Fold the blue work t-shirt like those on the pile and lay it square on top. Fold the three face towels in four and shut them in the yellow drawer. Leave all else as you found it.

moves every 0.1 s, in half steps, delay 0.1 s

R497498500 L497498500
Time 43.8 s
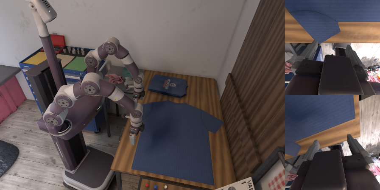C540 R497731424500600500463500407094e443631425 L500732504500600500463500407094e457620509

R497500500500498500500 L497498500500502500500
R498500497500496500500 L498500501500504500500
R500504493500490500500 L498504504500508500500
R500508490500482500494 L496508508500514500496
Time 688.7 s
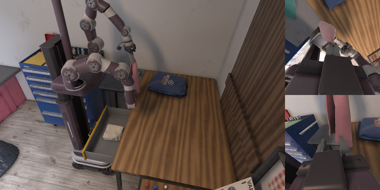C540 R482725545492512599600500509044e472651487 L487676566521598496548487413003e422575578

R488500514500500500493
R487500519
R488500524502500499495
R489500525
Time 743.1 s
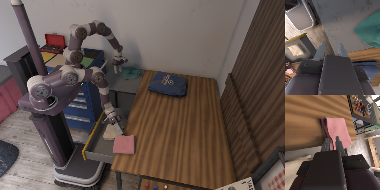C540 R473758453551556435481434427022e433658485 L452728608496600496566506575043e424617577

R491498467 B500516500
R493498470 B500515500
R494500472 B500514500
R493498470 B500514500
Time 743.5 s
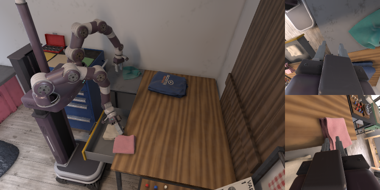C540 R473758453551556435481434427022e436657487 L453728614496600496566506575043e425617584

R493498470 B500514500
R493498473 B500513500
R492498476 B500512500
R494498478 B500511500
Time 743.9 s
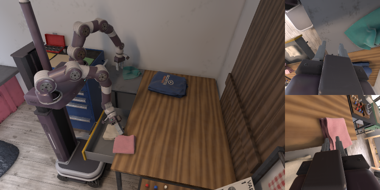C540 R473758453551556435481434427022e439657489 L454728620496600496566506575043e427617590

R495498479 B499510500
R495498479 B499510500
R493498480 B500509500
R495498484 B500508500
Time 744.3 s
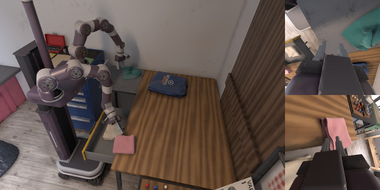C540 R473758453551556435481434427022e441657490 L455728625496600496566506575043e427617595

R497500485 B500507500
R496500488 B500506500
R496498488 B500505500
R497496490 B500504500
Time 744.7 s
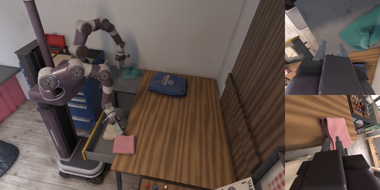C540 R473758453551556435481434427022e443657491 L455728628496600496566506575043e428617598

R497498492 B500503500
hold
B500501500
hold
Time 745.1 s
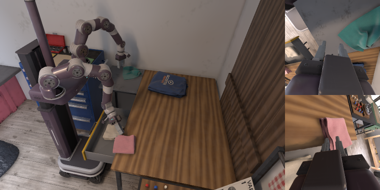C540 R473758453551556435481434427022e443657491 L455728630496600496566506575043e428617599

hold
hold
R493498500499498498500
R487496502497494500503
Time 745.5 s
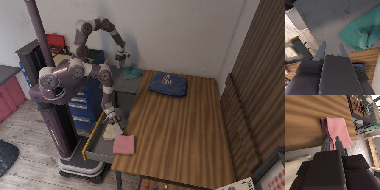C540 R473758453551556435481434428022e443657491 L456728630496600496566506575043e428617599

R475494503493488500500
R466492505488484501506
R460492507486478501500
R458492503483472500504
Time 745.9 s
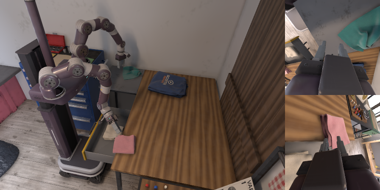C540 R467757454558552437488429430029e441658494 L456728630496600496566506575043e428617599

R463496497482472499500
R471500491480472500503
R476504488480470500500
R478506486482470499504
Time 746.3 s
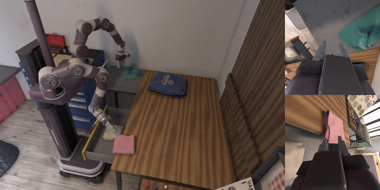C540 R460756453571544444503420440036e438665496 L455728630496600496566506575043e428617599

R478510484483470500500
R480512483483470500503
R481512481482470499500
R483514480480470500503
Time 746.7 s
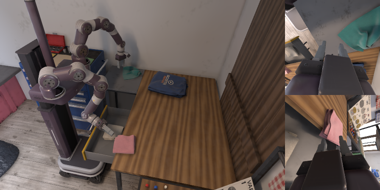C540 R456759450582537456515412454043e437675487 L455728630496600496566506575043e428617599

R486514478481470501500
R490514475483470500500
R494514472483470500500
R498514470482470499503
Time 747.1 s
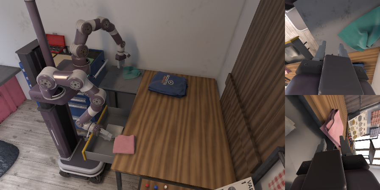C540 R454762445590532470524407471046e437685465 L456728630496600496566506575043e428617599

R504514465483470497500
R509514464484470499500
R508512470484474499500
R507508475487478499500
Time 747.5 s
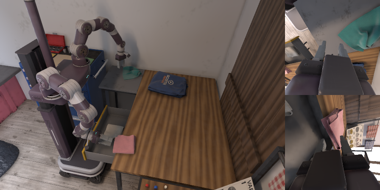C540 R455766438595528486527404489049e427688433 L455728629496600496566506575043e428617600

R506506481491484501500
R503504488494490502500
R501502492
hold
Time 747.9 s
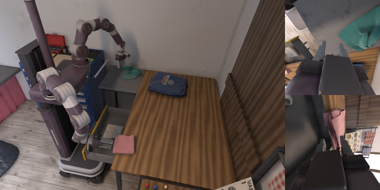C540 R456767435596528493528404498049e420688422 L455728630496600496566506575043e428617600

hold
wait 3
R498500501
hold
hold
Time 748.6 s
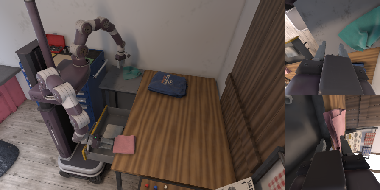C540 R457767435596528494528404498049e420688421 L455728629496600496566506575043e428617600

hold
R500498500
R504498499
R509498499
R512498499
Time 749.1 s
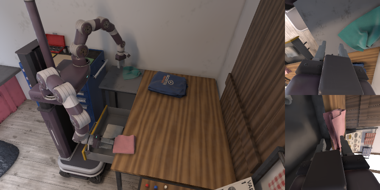C540 R458767435596528494528404498049e420688422 L455728630496600496566506575043e428617600

R516500498
R522500499
R524498500
R524498500
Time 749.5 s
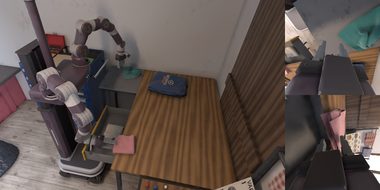C540 R462767435596528494528404498049e423687424 L456728630496600496566506575043e428617600

R519498499
R513498498
R508498497
R503500498
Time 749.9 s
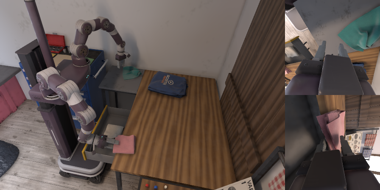C540 R466767435596528494528404498049e427686427 L456728630496600496566506575043e428617600

R500500500500500497500
hold
R499498498500500500500
R499498498
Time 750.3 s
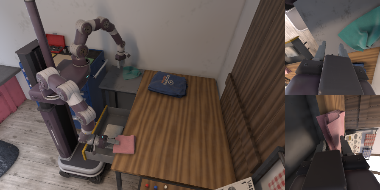C540 R467767435596527494527404498049e427687427 L455728630496600496566506575043e428617600

hold
hold
R500496500
R502492499
R503490498
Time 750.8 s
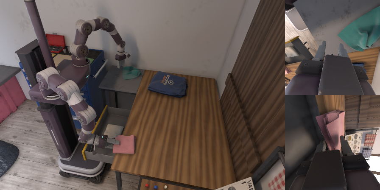C540 R467767435596527494527404498049e427686427 L455728630496600496566506575043e428617600

R503486498500502503500
R502482499
R500480500500500500500
R499482498500500497485
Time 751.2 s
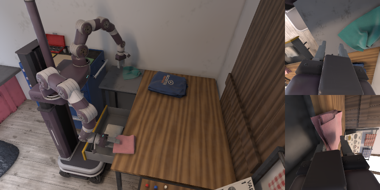C540 R468764434596529493529404498049e429683428 L456728630496600496566506575043e428617600

R496494498
R494504499500500500477
R494508499
R496508501500500500497
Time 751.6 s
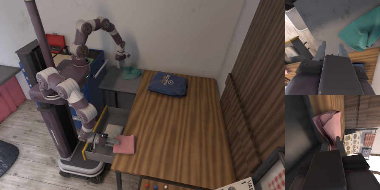C540 R467763434596528493528404498025e429682427 L455728630496600496566506575043e428617600

R497506500
R497502500
R497500500
hold
hold
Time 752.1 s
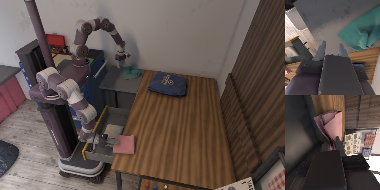C540 R467765434596528493528404498022e428683427 L455728630496600496566506575043e428617600

R499500498500500500490
R499500498500500500490
R497498500500500500491
R497498500500500500493
R497498500500500500494
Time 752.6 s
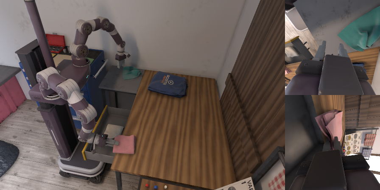C540 R467765434596528493528404498013e428683427 L455728630496600496566506575043e428617600

R497498500500500500495
R499498498500500500495
R499500498500498500495
hold
hold
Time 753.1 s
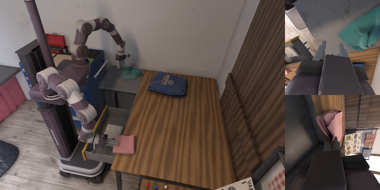C540 R467765434596528493528404498010e428683427 L455728630496600496566506575043e428617600

R500492500501502502500
R504486499502502506500
R509476499503500510500
R510464497506500515500
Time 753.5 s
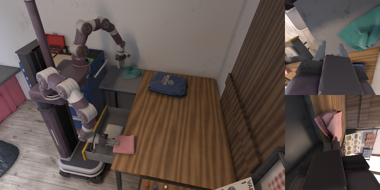C540 R468763434595530493530405497010e429681427 L456728630496600496566506575043e428617600

R509452499509500523500
R507444502512500526500
R502438506517502527500
R494434509522504526500
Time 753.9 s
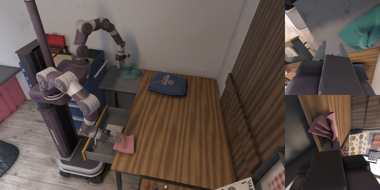C540 R470754434589545495545411492010e435662427 L456728630496600496566506575043e428617600

R487434512523504525500
R483440515525504524500
R483458515526506526500
R482478513526508526500
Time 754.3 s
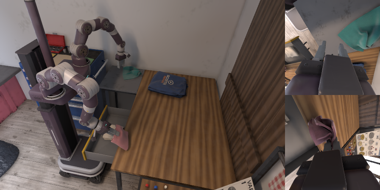C540 R467740437578562501560424476010e436637428 L455728630496600496566506575043e428617600

R482492513528510522500
R481498514529512519500
R478502514527514517500
R477502512527514517500
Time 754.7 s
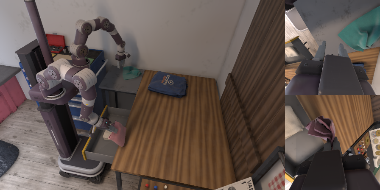C540 R464737440567573509569442457010e434627429 L456728630496600496566506575043e428617600

R475502513529514516500
R475502513529514516500
R476502515527514517500
R476502515527514517500
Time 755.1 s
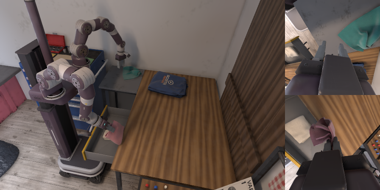C540 R458738443559579518570461439010e433624427 L455728630496600496566506575043e428617600

R476504515530514518500
R478502514529514516500
R479502515527514517500
R481502514527514517500
